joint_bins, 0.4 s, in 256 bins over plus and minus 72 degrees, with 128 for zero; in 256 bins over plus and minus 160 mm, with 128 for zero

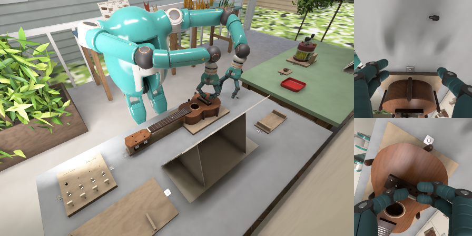R joints 95 -6 -65 46 75 -91 33, 445 185 91, 0 -1 -100, 81 59 -1, 13, tips 0 -16 130, 12 15 130, -12 14 130. L joints 63 84 -68 100 -75 62 27, 433 341 58, 2 -30 -95, 100 5 0, 89, tips 0 54 145, 12 -53 147, -12 -53 147. Torso joints 478. Base. Camera 1004 -347 646, -63 37 -68, 54 84 -3

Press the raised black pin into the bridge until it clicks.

127 129 128 129 128 128 129 27 128 128 128 128 128 128 128 128 128 128 128 128 128 128 128 128 181 128 128 128 128 128 128 128 128 128 128 128 128 128
